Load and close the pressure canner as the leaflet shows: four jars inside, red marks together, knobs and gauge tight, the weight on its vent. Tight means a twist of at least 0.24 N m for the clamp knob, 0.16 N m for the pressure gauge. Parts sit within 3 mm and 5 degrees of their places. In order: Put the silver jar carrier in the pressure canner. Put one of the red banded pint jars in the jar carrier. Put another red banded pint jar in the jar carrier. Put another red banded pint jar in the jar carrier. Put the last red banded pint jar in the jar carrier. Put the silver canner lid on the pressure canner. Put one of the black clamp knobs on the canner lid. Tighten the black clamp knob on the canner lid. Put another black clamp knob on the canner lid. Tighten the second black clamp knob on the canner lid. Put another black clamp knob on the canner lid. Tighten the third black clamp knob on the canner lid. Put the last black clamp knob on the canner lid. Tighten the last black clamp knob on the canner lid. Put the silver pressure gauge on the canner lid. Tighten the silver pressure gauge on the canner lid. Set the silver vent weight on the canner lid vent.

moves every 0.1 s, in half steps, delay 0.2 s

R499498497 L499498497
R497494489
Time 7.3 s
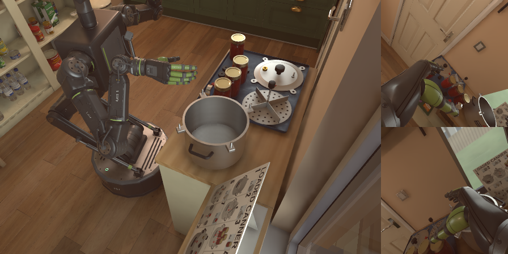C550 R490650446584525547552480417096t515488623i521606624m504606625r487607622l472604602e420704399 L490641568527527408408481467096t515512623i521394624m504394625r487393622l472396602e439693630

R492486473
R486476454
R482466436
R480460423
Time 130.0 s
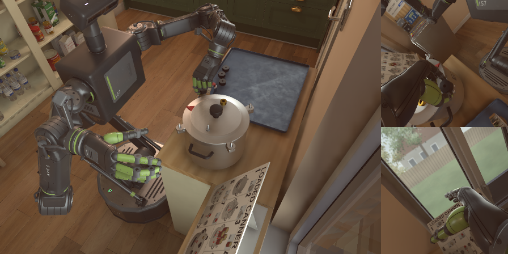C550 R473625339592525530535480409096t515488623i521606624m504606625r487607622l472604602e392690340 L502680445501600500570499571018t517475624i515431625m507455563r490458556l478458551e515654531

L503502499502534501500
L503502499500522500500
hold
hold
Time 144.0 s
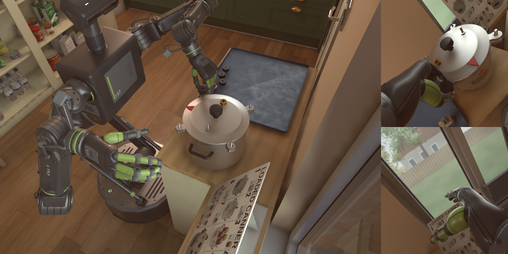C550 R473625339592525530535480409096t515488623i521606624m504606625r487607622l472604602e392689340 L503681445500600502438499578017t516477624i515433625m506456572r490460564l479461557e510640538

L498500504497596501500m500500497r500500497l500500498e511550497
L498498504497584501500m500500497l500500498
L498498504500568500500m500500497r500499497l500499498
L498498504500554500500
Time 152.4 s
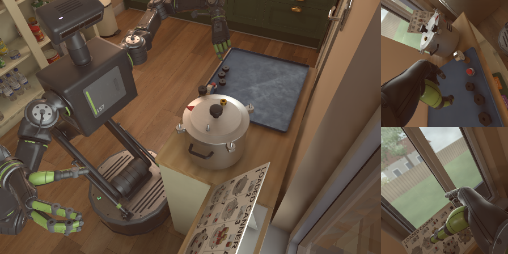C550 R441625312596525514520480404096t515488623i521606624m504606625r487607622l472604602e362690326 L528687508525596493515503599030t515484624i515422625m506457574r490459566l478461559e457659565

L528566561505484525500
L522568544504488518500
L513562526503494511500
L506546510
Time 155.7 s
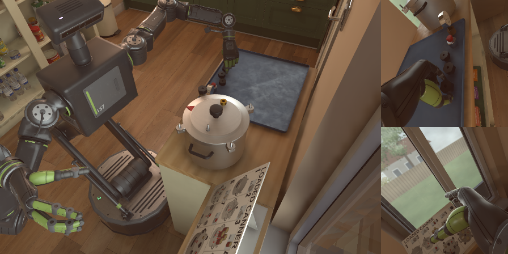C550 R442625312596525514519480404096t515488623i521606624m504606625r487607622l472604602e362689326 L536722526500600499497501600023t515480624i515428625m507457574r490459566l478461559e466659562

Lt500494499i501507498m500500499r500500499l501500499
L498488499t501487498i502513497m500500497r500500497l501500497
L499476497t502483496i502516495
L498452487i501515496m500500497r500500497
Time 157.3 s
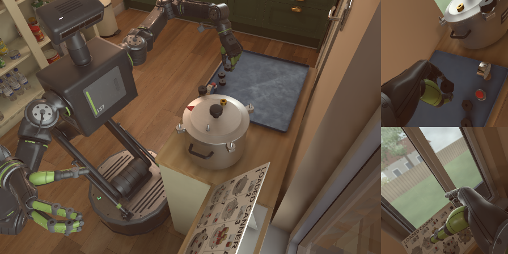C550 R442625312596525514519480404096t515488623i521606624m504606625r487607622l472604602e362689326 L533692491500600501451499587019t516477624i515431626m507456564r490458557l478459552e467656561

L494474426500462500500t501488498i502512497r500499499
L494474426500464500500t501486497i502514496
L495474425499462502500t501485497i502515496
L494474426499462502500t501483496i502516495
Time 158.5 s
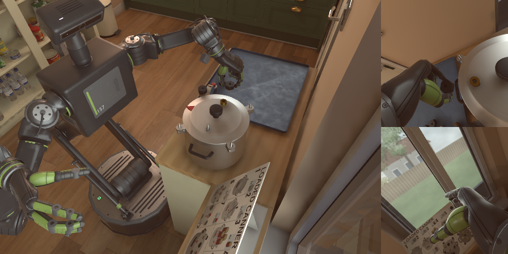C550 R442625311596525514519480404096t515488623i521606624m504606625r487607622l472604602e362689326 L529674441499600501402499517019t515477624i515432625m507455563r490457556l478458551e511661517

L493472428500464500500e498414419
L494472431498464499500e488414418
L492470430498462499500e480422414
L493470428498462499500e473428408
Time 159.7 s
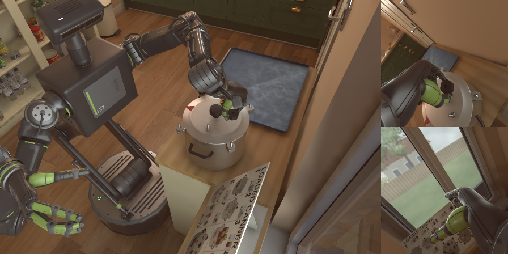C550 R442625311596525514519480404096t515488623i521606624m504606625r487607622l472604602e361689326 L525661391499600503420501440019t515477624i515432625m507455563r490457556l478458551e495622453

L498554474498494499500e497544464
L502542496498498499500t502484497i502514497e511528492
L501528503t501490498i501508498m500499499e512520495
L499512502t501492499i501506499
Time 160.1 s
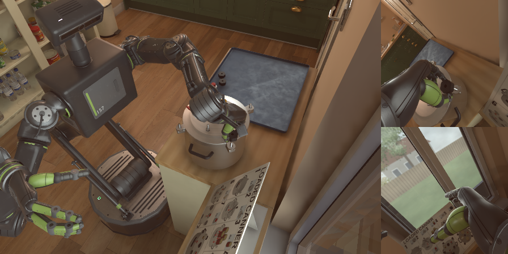C550 R442625311596525514519481404096t515488623i521606624m504606625r487607622l472604602e362689326 L524672379499600502426501433019t515477624i515432625m507455563r490457556l478458551e488631437

Lt501493499m499500500
Lm500501501
L500498504
hold
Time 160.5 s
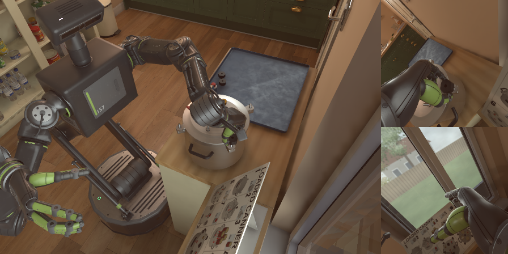C550 R442625311596525514519480404096t515488623i521606624m504606625r487607622l472604602e361689326 L524674379499600502426501433020t515477624i515431625m506455563r490457556l478458551e489634437

L500498504500498500500
L499500506
L498504508
L500506509
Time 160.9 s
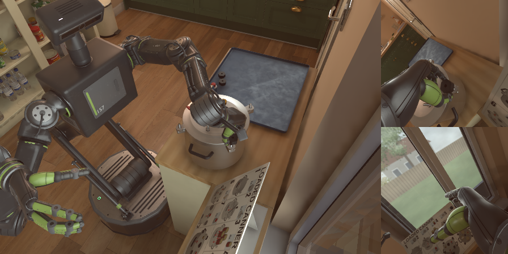C550 R442625311596525514519480404096t515488623i521606624m504606625r487607622l472604602e361689326 L524674379499600502426501432019t515477624i515431625m507456563r490457556l478458551e489634437

L500506509500498500500
L501506507
L500508504
L500510504
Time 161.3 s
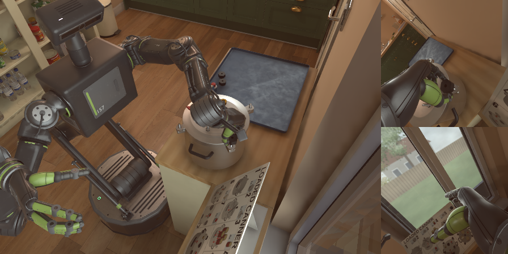C550 R442625311596525514520480404096t515488623i521606624m504606625r487607622l472604602e361689326 L524676381499600502427501432019t515477624i515431625m507456563r490457556l478458551e491634438

L500494504t500492498
hold
Lr500500501
hold
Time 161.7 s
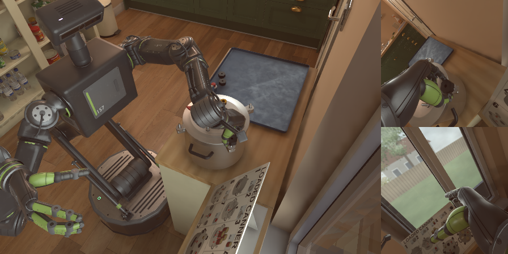C550 R442625311596525514519481404096t515488623i521606624m504606625r487607622l472604602e361689326 L524676380499600502427501432019t515478624i515431625m507456563r490457556l478458551e491635438

hold
hold
L501500503
L502502501500502500500
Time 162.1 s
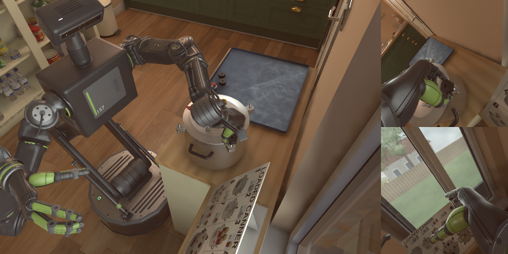C550 R442625311596525514519480404096t515488623i521606624m504606625r487607622l472604602e361689326 L524676381499600502427501432019t515478624i515431625m507456563r490457557l478458551e491634438

L500504500
L499508502
L500508504
L500508504
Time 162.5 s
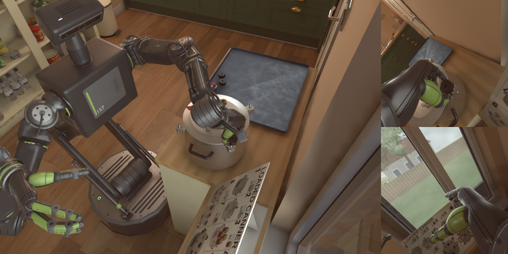C550 R441625311596525514519480404096t515488623i521606624m504606625r487607622l472604602e361689326 L524677380499600502426501432019t515478624i515431625m507456563r490457557l478458551e491635438

L498508504
L500508504
L501506503
L501506503
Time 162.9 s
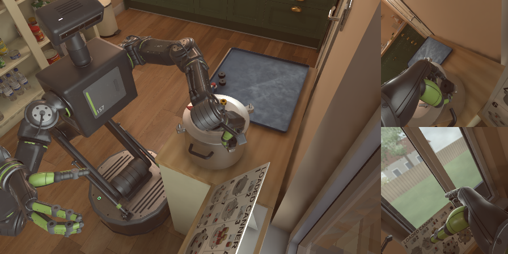C550 R442625311596525514519480404096t515488623i521606624m504606625r487607622l472604602e361689326 L524679380499600502426501432019t515478624i515431625m507456563r490457557l478458551e492636438

L500498504t502490498i501508498r499500499
Lt502489498i501509498
L501498503
Lm500499499
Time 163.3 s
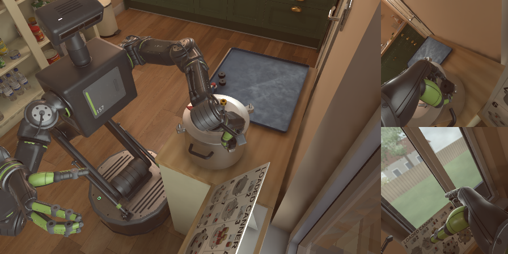C550 R441625311596525514519480404096t515488623i521606624m504606625r487607622l472604602e361689326 L524680380499600502426501432019t515478624i515432625m507456563r490457556l478458551e492636438

hold
hold
L499498502500528500500
L499498502500558500500t502487498i501510498
L502498501497582501500
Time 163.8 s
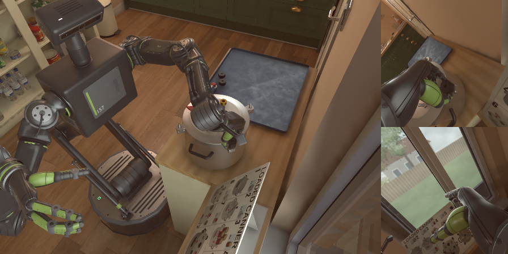C550 R442625311596525514519480404096t515488623i521606624m504606625r487607622l472604602e361689326 L524680380499600502426501432020t515478624i515432625m507455562r489457556l478458551e492636438

L502498501497600501500t501492499i501506499e547482589
L500498500499608502500t501490498i502508498
L500498500499612502500t501488498i502510498
L500500500497610501500t500488497i502511497e540520590
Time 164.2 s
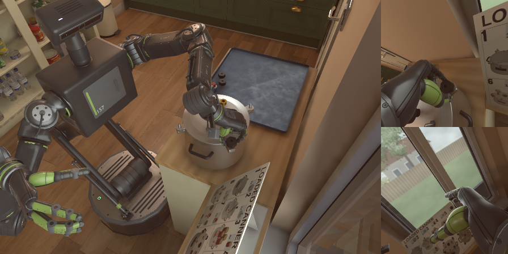C550 R442625311596525514520480404096t515488623i521606624m504606625r487607622l472604602e362689326 L524680380500600502400500494020t516478624i514431625m507455562r489457556l478458551e501632453

L500500500497608501500t500487497
L499498502500604500500t500485497i502512497
L499498502500598500500t500483496i502515496
L499500502499596502500e516540525
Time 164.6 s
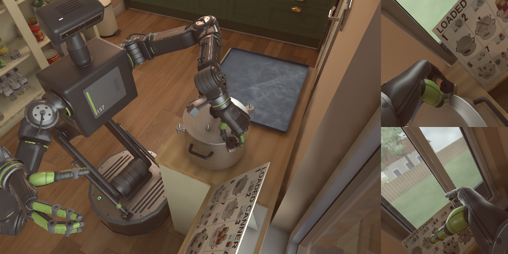C550 R442625311596525514520480404096t515488623i521606624m504606625r487607622l472604602e362689326 L524680380500600502427499569019t516477624i515432625m507455562r489457556l478458551e510636473

L499500502497592501500t501484496
L499500502498594499500t500488497i502511498
L499500502500598500500t500486497i502512497e503560452
L499502502500598500500t500484496i502514496
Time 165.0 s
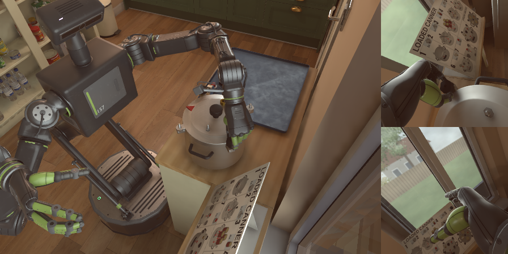C550 R442625311596525514519480404096t515488623i521606624m504606625r487607622l472604602e361689326 L524680380501600501489499599019t516477624i515432625m507455562r489457556l478458551e513645478

L498502504499594502500t500483496i502516496
L498502504500586500500i503516496
L496502503501568498500
L496500503501536498500
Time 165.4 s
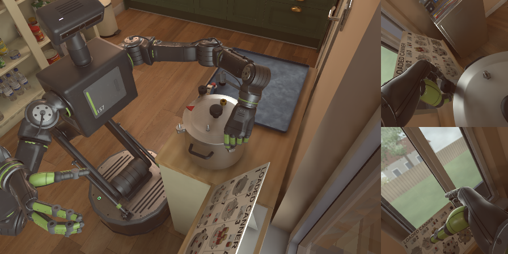C550 R442625311596525514519480404096t515488623i521606624m504606625r487607622l472604602e361689326 L524679379500600500556500583019t516477624i515432625m507455562r489457556l478458551e512654466

hold
hold
L498500504503500499500
hold
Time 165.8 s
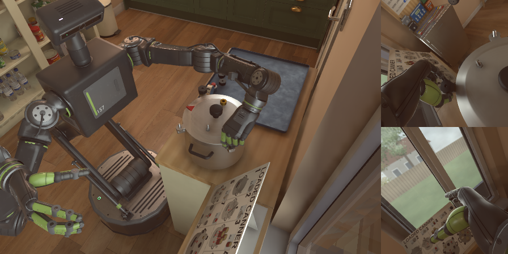C550 R442625311596525514519480404096t515488623i521606624m504606625r487607622l472604602e361689326 L524679379500600499574501567019t515477624i515432625m507455562r489457556l478458551e508652455

hold
Lt500490498i501509498
L498498504501496498500t500499500i500501500
L499498502501472498500t500502500i500498500
L499498502501446498500t500503500i500496500
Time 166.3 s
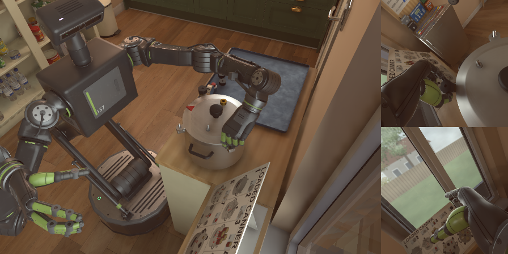C550 R442625311596525514519480404096t515488623i521606624m504606625r487607622l472604602e361689326 L524679379500600500574500567019t515477624i515432625m507455562r489457556l478458551e508652455

L500498504499422497500t500503500i500495500e530502587
L500496504498408499500
L498496504497402501500t500501500i500497500m500501502r500501502l500501501
L499496502497402501500i500498500m500502507r500502503l501502503
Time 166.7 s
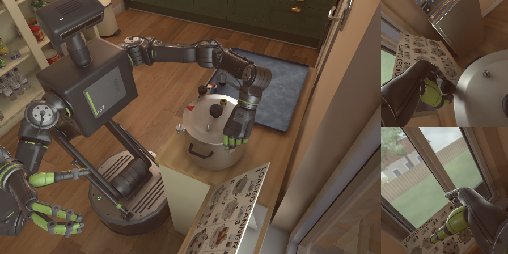C550 R442625311596525514520480404096t515488623i521606624m504606625r487607622l472604602e361689326 L523679379501600501553499585024t515481624i515429625m507455562r489457556l478458551e512653467

L500496500498404499500i500498500m500502507r500502506l501503504e497462523
L499496502500404500500m500501507r500501505l501501505
L499496502499402502500m500500505
L499496502497396501500r500500502l500500503e481456460
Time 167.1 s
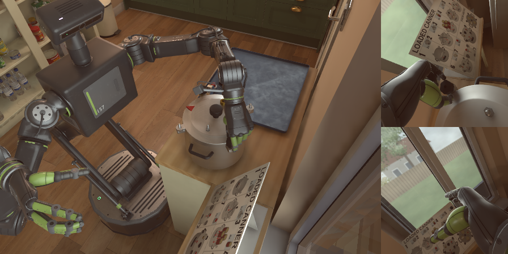C550 R442625311596525514520480404096t515488623i521606624m504606625r487607622l472604602e361689326 L523679379501600501475499597026t515482624i515425625m507457568r490459560l478460554e514648478

L499498502500392500500m500499502r500500502
L499498502500388500500r500500502l500500502
L499498502500388500500r500500502e459476407
L500498504502388501500l501500501
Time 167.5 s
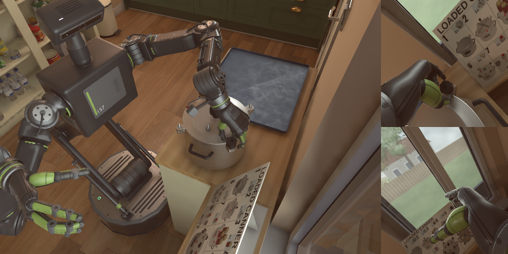C550 R442625311596525514519480404096t515488623i521606624m504606625r487607622l472604602e361689326 L523679379500600501415500552027t515482624i515424625m507457573r490459564l478461558e510639470

L497498505504390502500m500500501e444494397
L497500505504398500500
L497500505503406499500e437508407
L497500505502438501500
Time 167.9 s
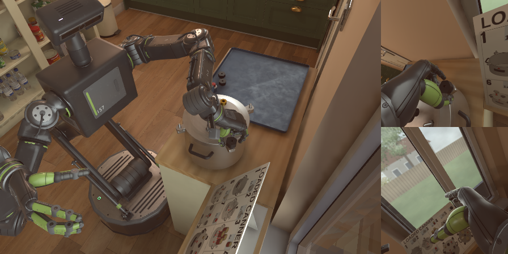C550 R442625311596525514519480404096t515488623i521606624m504606625r487607622l472604602e361689326 L524680379500600501404500472027t515482624i515424625m507456574r490459566l479461560e501636450

L496496503500476500500
hold
hold
hold
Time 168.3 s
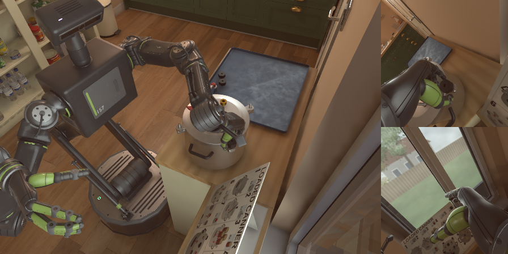C550 R441625311596525514519481404096t515488623i521606624m504606625r487607622l472604602e361689326 L523680379500600502427501432027t515482624i515424625m507456575r490459566l479461560e492637437

hold
L498498504
L499498506
hold
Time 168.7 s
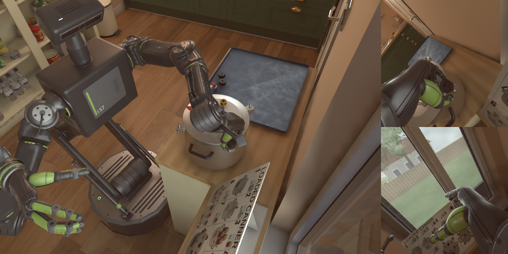C550 R442625311596525514519480404096t515488623i521606624m504606625r487607622l472604602e361689326 L523680379499600502427501432027t515482624i515424625m507456575r490459566l479461560e492637437

hold
hold
L498500504t500497500i500503500
L499502506t500488500i500512500
L499502506500502500500
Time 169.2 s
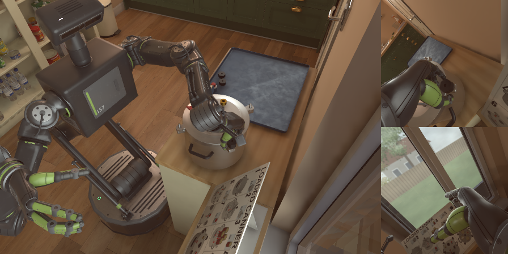C550 R442625311596525514519480404096t515488623i521606624m504606625r487607622l472604602e361689326 L523680380499600502427501432027t515482624i515424625m507456575r490459566l479461560e492637438

L500500504500506500500t500492500i500508500e500492504
L499498502500528500500t500496498i501505498m500500499l500500499e506474522
L499498502499554502500t501489497i502512496m500500497r500500497l500500497
L501498503499580502500t501485496i503517495l501500497e538472573
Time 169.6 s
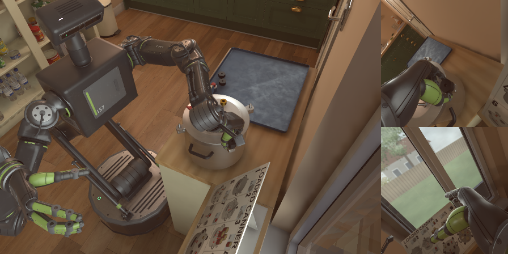C550 R442625311596525514519480404096t515488623i521606624m504606625r487607622l472604602e361689326 L523680380500600502425501434018t515476625i514430626m507456575r490459566l479461560e493636439

L500496500497600501500m500500497r500500497
L499496502497608501500t501484496i503518495m500500497r500500497l501499498
L498496499499610502500m500500497l501500498
L498498499500610500500m500500497r500500497l500500498
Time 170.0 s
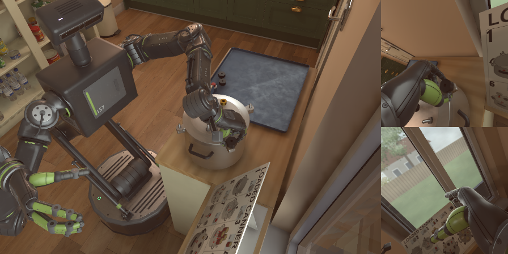C550 R442625311596525514520480404096t515488623i521606624m504606625r487607622l472604602e361689326 L524680380500600503401500484017t515476624i515430625m507456571r490459563l479461557e500631454

L497498501497608501500t502484496m500500497r500499497l500500498
L497498501497604501500
L497498501499600502500m500500497r500499497l500499498e520538543
L496498500500596500500
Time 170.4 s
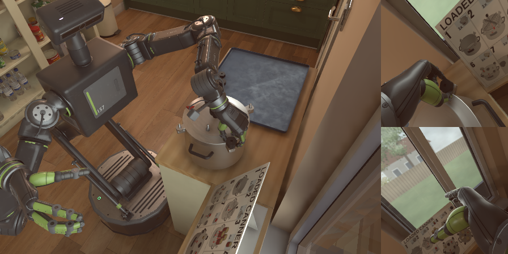C550 R442625311596525514520480404096t515488623i521606624m504606625r487607622l472604602e361689326 L524680380500600502421499561017t514475624i515430625m507456568r490459559l479461554e510636473

L496498500500592500500t503484496m500500497r500499498l500499498
L496498500499594502500
L495498502499598502500e504554459
L495498502499598502500
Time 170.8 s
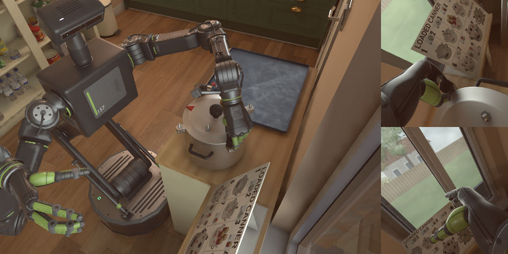C550 R442625311596525514520480404096t515488623i521606624m504606625r487607622l472604602e361689326 L523680380501600502473499596017t514475624i515431625m507456565r490458557l478460552e513645479

L495500502502592501500
L494500503502588501500
L494500503502570501500
L494498503502536501500
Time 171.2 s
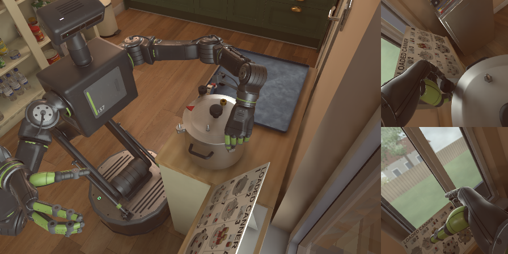C550 R442625311596525514519480404096t515488623i521606624m504606625r487607622l472604602e361689326 L524680379501600500549500587017t515476624i515431625m507456563r490458556l478459551e512653467

hold
Li502515496m500499499r500499499l500499500
hold
Lt501490498i501509498
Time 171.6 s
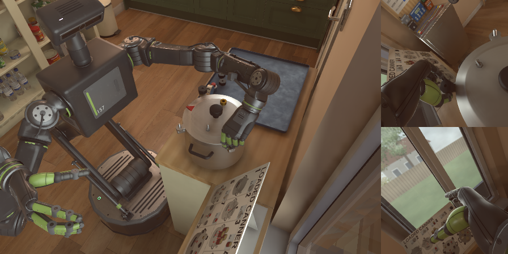C550 R442625311596525514519481404096t515488623i521606624m504606625r487607622l472604602e361689326 L524680379501600499574500567018t515477624i515432625m507456563r490458556l478459551e508652456

Lt500499500i500501500m500501501r500501500l500501500
L495496504502486501500t500502500i500498500
L497496505500460500500t500504500i500496500
L499498506501432498500t501503500i500495500e529502577
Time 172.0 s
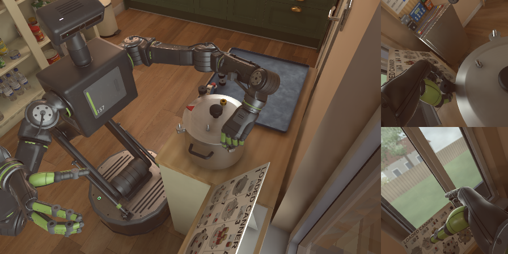C550 R442625311596525514519480404096t515488623i521606624m504606625r487607622l472604602e361689326 L523680379501600499573500568020t514479625i515431625m507456563r490458556l478459551e508652456

L500498504501414498500
L500496504500404500500m500500504r500501504l501500501
L499498502499402502500i500498500m500500506l501501505e505472557
L499498502497402501500m500501507r500501507l501501504
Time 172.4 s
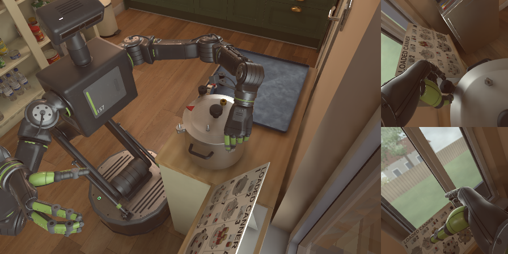C550 R442625312596525514520480404096t515488623i521606624m504606625r487607622l472604602e361689326 L523679380502600501528499596026t515482625i515427625m507456563r490458556l478459551e513652470

L499498502498404499500m499500506
L501496503498404499500m499500505r500500504l501502503
L499496502499400502500e481454467
L499496502499394502500r500500502l500501502
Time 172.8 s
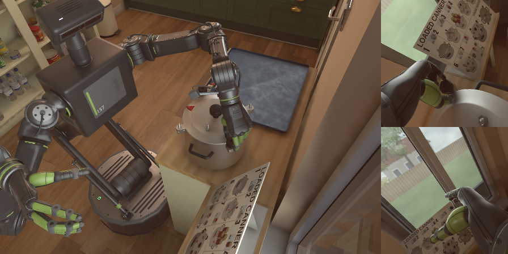C550 R442625311596525514520480404096t515488623i521606624m504606625r487607622l472604602e361689326 L523680380501600501458499591027t515482625i515425625m506457572r490460563l479460555e513645479

L499496502500388500500l500500501
L499498502500386500500e463470409
L499498502502388501500l500499501
L498500504502388501500
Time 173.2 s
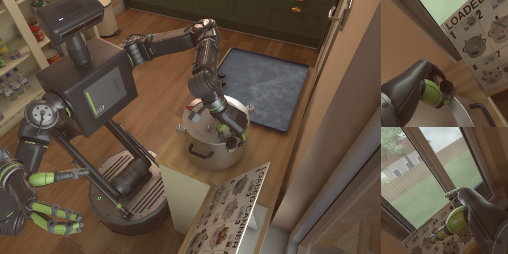C550 R442625311596525514519480404096t515488623i521606624m504606625r487607622l472604602e361689326 L523680380500600501406500533027t515482625i515424625m506457574r490460565l479462558e509636468

L497502505503390499500l500499501e442502398
L497500505504398502500e434502400
L497496505502416501500
L495498504500456500500
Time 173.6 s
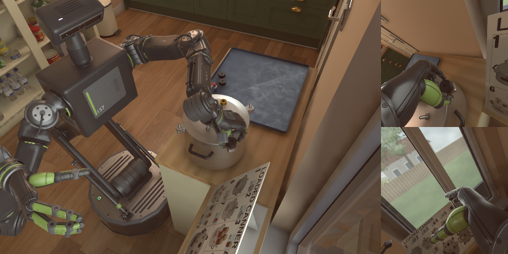C550 R442625311596525514519481404096t515488623i521606624m504606625r487607622l472604602e361689326 L524680380500600502411501454027t515482625i515424625m506457574r490460566l479461559e499634448

hold
hold
L500498504502500501500
hold
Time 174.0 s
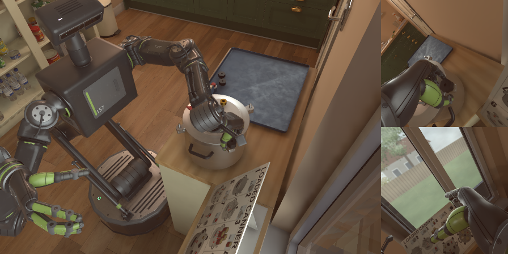C550 R442625311596525514519480404096t515488623i521606624m504606625r487607622l472604602e361689326 L523680380500600502428501431027t515482625i515424625m506457574r490460566l479461559e492636438

L499498502500500500500
Lt500490500i500509500
L500500504t500487500i500511500
L500502504t500488500i500512500
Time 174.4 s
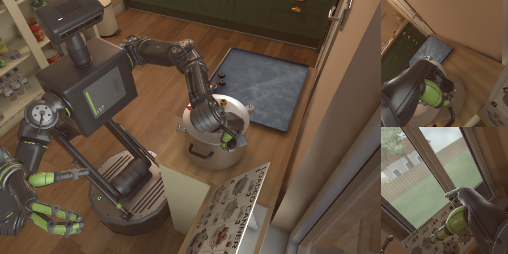C550 R441625311596525514519480404096t515488623i521606624m504606625r487607622l472604602e361689326 L523680380499600503428501430027t515482625i515425625m506457574r490460566l479461559e491636437

L500502504t501499499i501502499
L500502504500512500500t501492497i502508497m500500498r500500498l500500498
L499502502499538502500t502485495i503514495m500500497r500500497e516476534
L499498502499566502500t501484496i502515496l501500497
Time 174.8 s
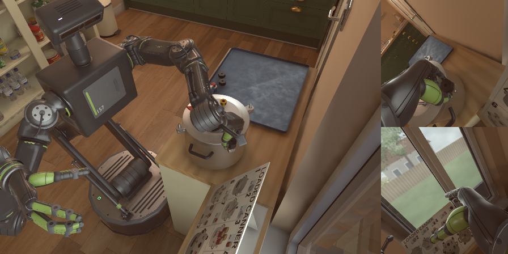C550 R441625311596525514519480404096t515488623i521606624m504606625r487607622l472604602e361689326 L523680380500600502427501431019t515477625i515429626m506457574r490460565l479461559e491636438

L501498503500590500500i502517496m500500497r500500497
L502498501499604502500t501485496m500500497r500500497l501499498e545480593
L500498500499610502500m500500497l501499498
L499498502497610501500m500500497r500500497l500500498
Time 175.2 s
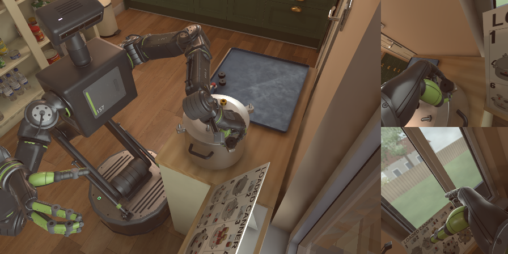C550 R441625311596525514520480404096t515488623i521606624m504606625r487607622l472604602e361689326 L523680380500600503402501479017t515475624i515430625m506457570r491460562l479461556e498631450

L498498499497610501500m500500497l500500498
L498498499499608502500m500500497r499499497l500500498
L497498501499602502500
L497500501499598502500t502489498i502511498m500499498l500499498
